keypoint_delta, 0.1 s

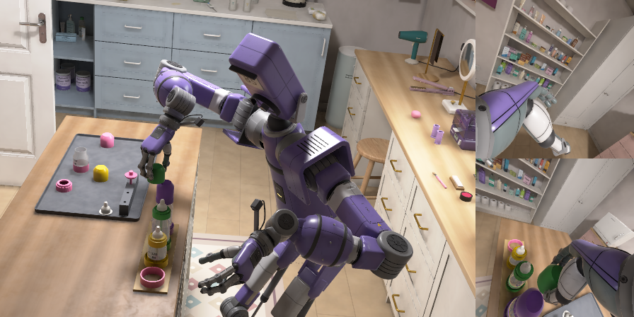R -151 920 1652, 0 100 1, -64 1 -77, 46, tips 15 15 124, 24 76 126, 6 77 125, -10 42 56. L 15 899 1161, -90 42 -6, -7 0 100, 80, tips 15 1 124, 24 -94 126, 7 -95 125, -10 -41 66. Base. Camera 1155, 5 46 89, 99 -10 0

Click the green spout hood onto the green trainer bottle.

R521502457485501489513499505t501513498i498494500m500493499r500501499 L500500500501499505501499496t499500500i500499500r500500500 B500500500
